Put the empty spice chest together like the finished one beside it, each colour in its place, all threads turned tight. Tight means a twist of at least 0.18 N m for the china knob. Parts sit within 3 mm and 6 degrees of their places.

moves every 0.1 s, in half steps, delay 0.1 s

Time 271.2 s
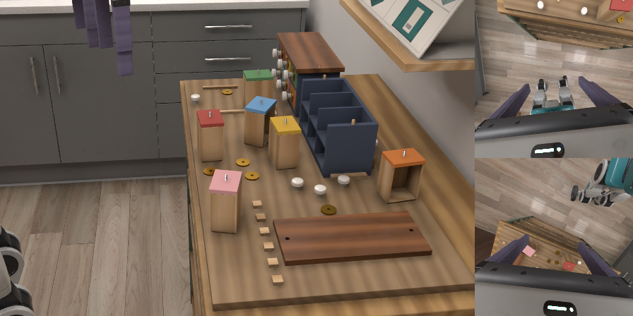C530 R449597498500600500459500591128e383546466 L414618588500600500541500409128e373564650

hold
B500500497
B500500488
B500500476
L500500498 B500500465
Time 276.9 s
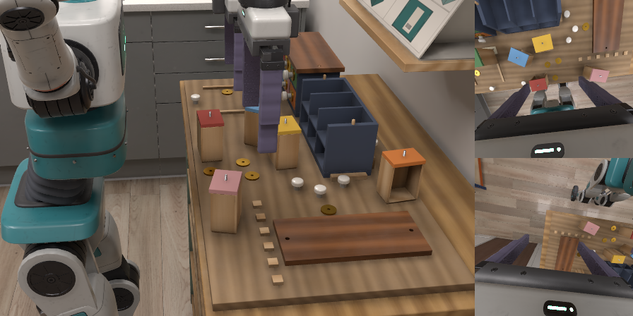C530 R510597437500600500486500599128e437546425 L501618533500600500514500401128e479564604

hold
hold
hold
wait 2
R497502495
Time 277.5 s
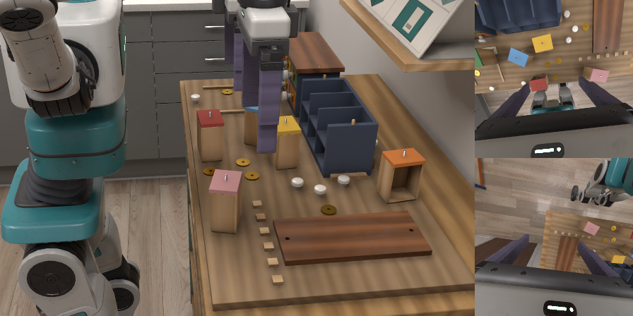C530 R510597438500600500486500599128e437546425 L501618534500600500514500401128e479564604

R492506487502502500500
R485510480506502499500
R481514475506502499500
R478520473508502499500
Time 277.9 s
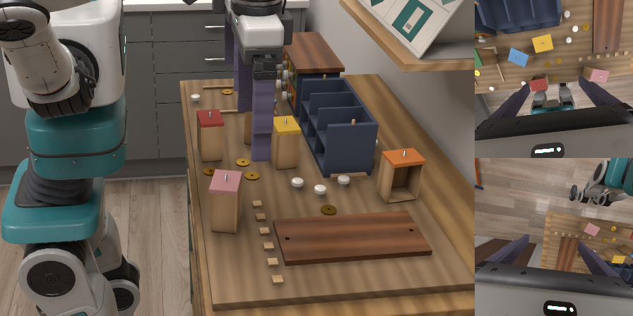C530 R507599433501600503487497599128e434549421 L501618534500600500514500401128e479564605

R476526472510500501500
R473532474510500501500
R473540476512498500500
R474546482514496500500e480564459
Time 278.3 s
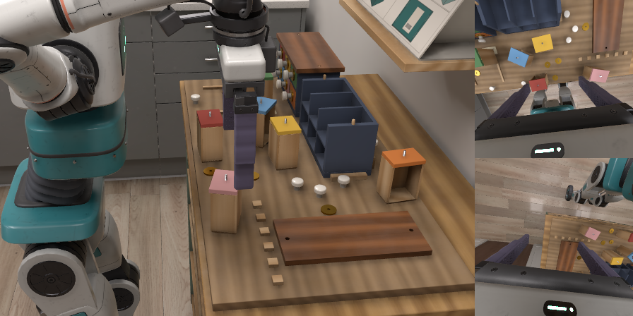C530 R501606428501599512487488598128e428559413 L501618534500600500514500401128e479564605

R479552491514492502500e490572460
R486558502514488502500e497574465
R490560515514484502500e505578468
R496560526514480500500e516580472
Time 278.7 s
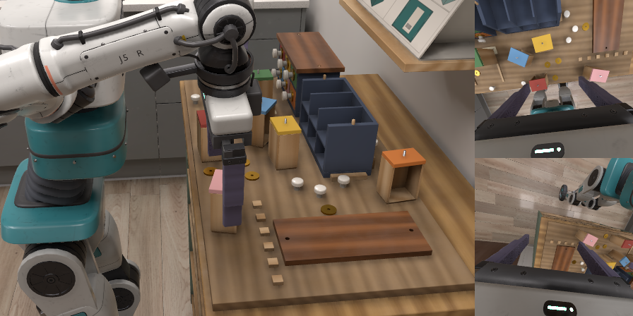C530 R497618428499597523479477595128e427576405 L501618534500600500514500401128e479564604

R505560535514476500500e527578478
R512556546512474500500e543578484
R518550557508472499500e552570491
R521542564504468499500e561560497
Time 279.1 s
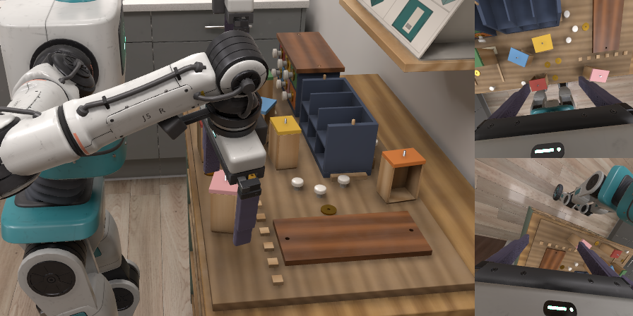C530 R500631438494595531460469586128e435593401 L501618534500600500514500401128e479564605

R523534568503464496500e566552505
R524524572499462494500e569542512
R524516572495464493500e572528516 Le500498500
R525508568493464491500e570514518
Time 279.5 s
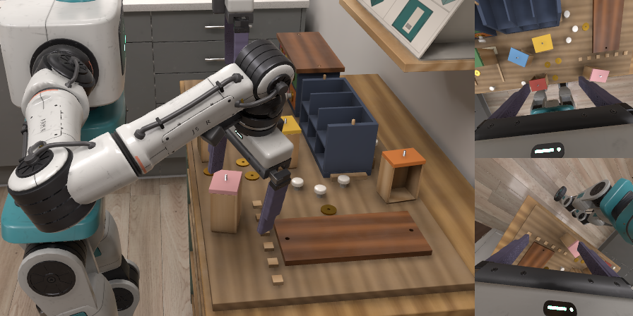C530 R505637453489595528437471572128e450602404 L501618534500600500514500401128e479564605

R523500566490462488500e571502524 Le498500500
R520496559488466488500e567494526
R517492551486470488500e557488526 Le500500498
R514490544486472488500e549482527
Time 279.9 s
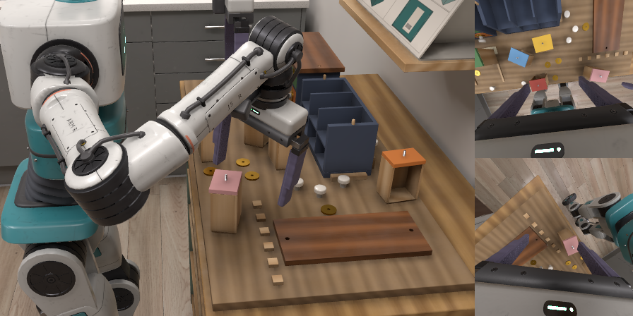C530 R509636466491598516418484555128e465601410 L501618534500600500514500401128e479564604

R513488536485476490500e543476526
R512488530487480490500e535476523
R508490525489482490500e526482518
R507492519491486493500e522482517
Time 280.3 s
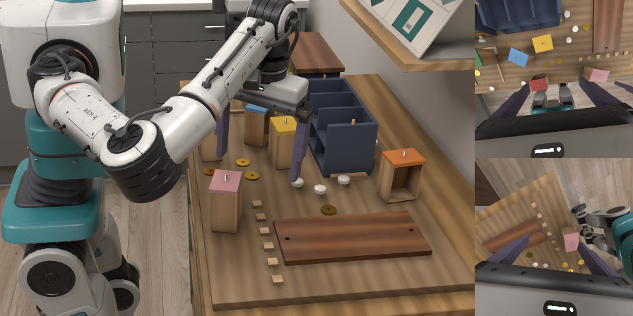C530 R512634474497600504409496542128e473596415 L501618534500600500514500401128e479564604

R506492513493490495500
R503494507494494497500
R502498502498498498500
R500500500
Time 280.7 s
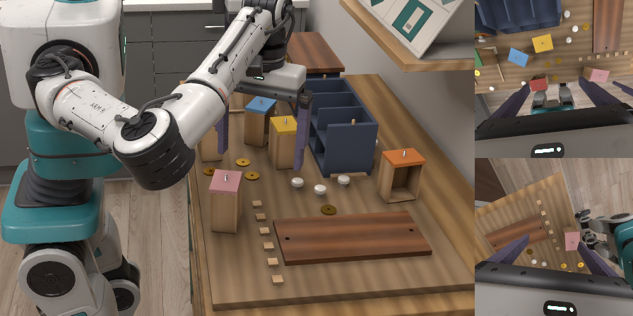C530 R513632475500600500407500537128e476594417 L501618534500600500514500401128e479564604

hold
hold
hold
L500508502500504500500
L502520502500510500500
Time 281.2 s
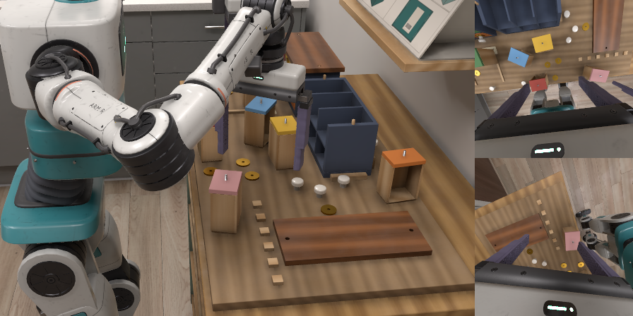C530 R513632475500600500407500537128e476595417 L501618534500600500514500401128e479564605

L505546507500522500500
L508576513500538500500
L514608518500552500500
L515628520500562500460
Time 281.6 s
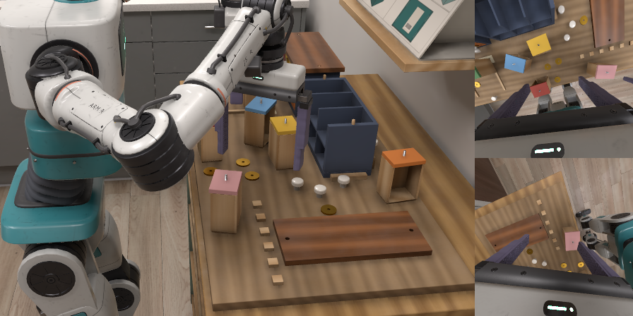C530 R513632475500600500407500537128e476595417 L502631536500600500492500400128e483574609

L513634522500566500460
L513628522500564500460e513566524
L512608518500554500500e508554517
L508586511500540498460
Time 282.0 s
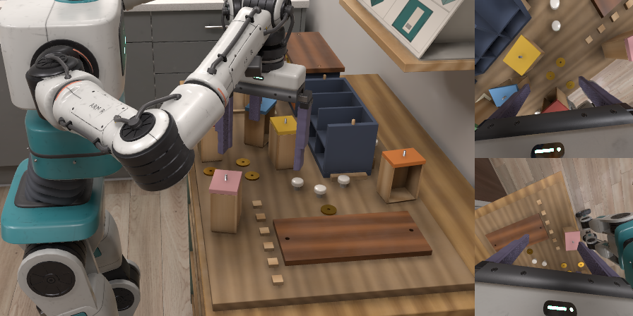C530 R513632475500600500407500537128e476594417 L505660540499600500446500416111e487589613

L505558507500524498460
L502532502500510500464
L502516502
L500508500
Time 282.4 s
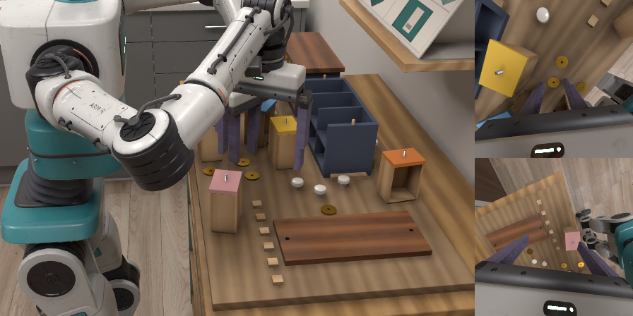C530 R513632475500600500407500537128e476595417 L506671542500600500434500425046e487594614

hold
L500500500
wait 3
L500502500
L500506500
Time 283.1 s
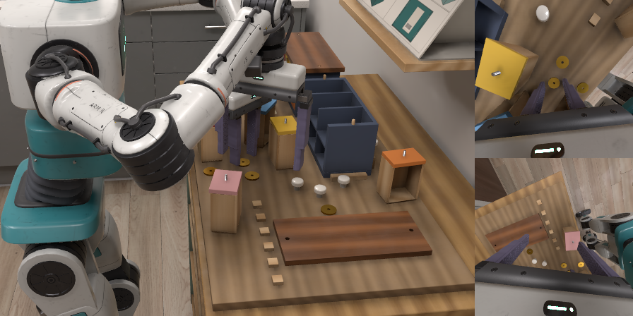C530 R513632475500600500407500537128e476595417 L506672542500600500434500425046e487595614

L500512500500502498500
L500514500
L500510500
L500508500
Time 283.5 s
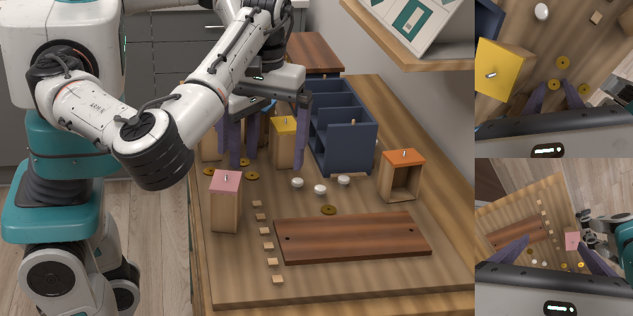C530 R513632475500600500407500537128e476595417 L506675542501600500433501426046e487596614

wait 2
L500502500500500500460
L500502500500500500460
L500502500500498500460
hold
L500502502500500500465
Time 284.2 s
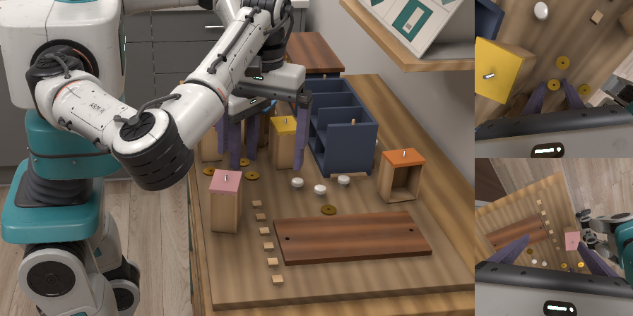C530 R513632475500600500407500537128e476595417 L506675542500600500434500425029e487596614

hold
hold
hold
R505506505500498500500 L500496502
R515514510500494500500e504494503 L501484504500496500500
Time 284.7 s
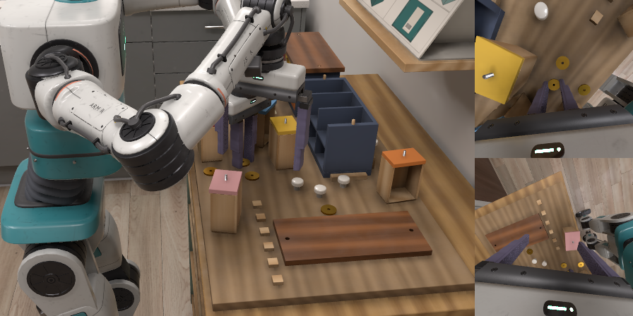C530 R513633475500600500407500537128e476595417 L506675542500600500434500425028e487596614

R530528518500488500500e514494512 L505458509500484500500
R545544527500482500500e529502524 L508430517500468500500
R562562535500476500500e540512534 L512402528500448500500
R573572543500470500460 L515386538500432500500
